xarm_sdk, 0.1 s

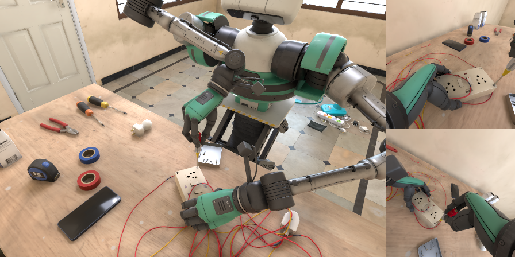R 423 29 148, 12 1 -99, 95 -31 11, 0, tips 21 39 123, 25 56 126, 4 52 123, -10 41 57, -19 34 62. L 508 103 28, -27 -49 -83, -87 50 -1, 70, tips 16 -4 125, 22 -88 126, 4 -89 125, -12 -90 121, -28 -85 109. Camera 804 295 562, -62 -47 -63, -61 79 1
right.set_servo_cartesian([422.6, 29.3, 148.4, 173.7, -2.4, 72.3])
right.set_gripper_position(0)
right.move_thumb(20.7, 39.2, 122.7)
right.move_index(24.9, 56.3, 126.2)
right.move_middle(4.0, 51.8, 123.4)
right.move_ring(-10.2, 40.7, 57.0)
right.move_little(-19.5, 33.8, 61.9)
left.set_servo_cartesian([508.4, 103.1, 28.3, -179.3, -34.4, -120.1])
left.set_gripper_position(619)
left.move_thumb(15.6, -4.0, 124.9)
left.move_index(21.6, -88.5, 125.6)
left.move_middle(4.1, -89.3, 125.2)
left.move_ring(-12.2, -90.3, 121.4)
left.move_little(-27.8, -84.9, 108.7)

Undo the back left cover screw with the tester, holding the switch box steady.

right.set_servo_cartesian([422.8, 29.7, 147.0, 173.7, -2.4, 82.8])
right.move_thumb(17.9, 61.5, 112.4)
right.move_index(20.5, 40.0, 119.4)
right.move_middle(5.5, 43.4, 118.1)
right.move_ring(-10.4, 40.8, 56.7)
right.move_little(-18.5, 34.0, 61.7)
left.set_servo_cartesian([508.4, 103.1, 27.3, -179.9, -34.5, -119.7])
left.set_gripper_position(486)
left.move_thumb(17.1, -40.2, 120.1)
left.move_index(20.9, -68.8, 124.6)
left.move_middle(3.9, -76.6, 124.1)
left.move_ring(-12.3, -85.8, 121.6)
left.move_little(-27.1, -85.1, 109.4)
